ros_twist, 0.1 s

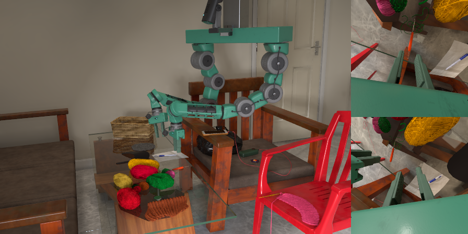R 347 -298 161, 18 29 -94, 28 -93 -23, 31. L 372 -153 108, -1 1 -100, -43 -90 -1, 27. Base. Camera 1787 1033 767, -74 -63 -24, -64 77 -3

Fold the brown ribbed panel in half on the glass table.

right_twist: {linear: {x: -0.008, y: 0.062, z: 0.021}, angular: {x: 0.35, y: -0.18, z: -0.22}}
right_gripper: {position: 0.031}
left_twist: {linear: {x: -0.001, y: -0.004, z: -0.140}, angular: {x: 0.01, y: 0.00, z: -0.20}}
left_gripper: {position: 0.027}
cmd_vel: {linear: {x: 0.000, y: 0.000}, angular: {z: 0.00}}
